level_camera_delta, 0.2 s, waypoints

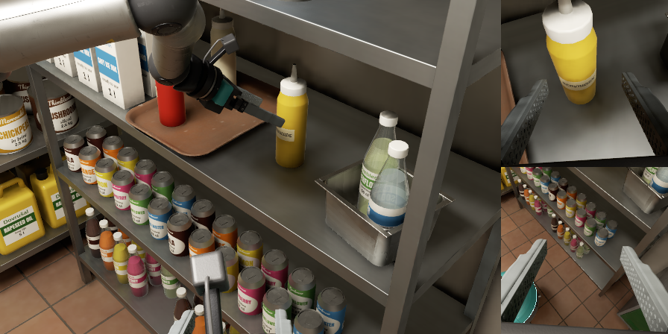R -18 448 355, 3 58 82, 100 -3 -2, 80. L 29 545 931, 73 59 35, 44 -2 -90, 80. Camera 693, 0 59 81, 100 0 0

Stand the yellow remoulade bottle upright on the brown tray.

R500500500 L497502505501498501500
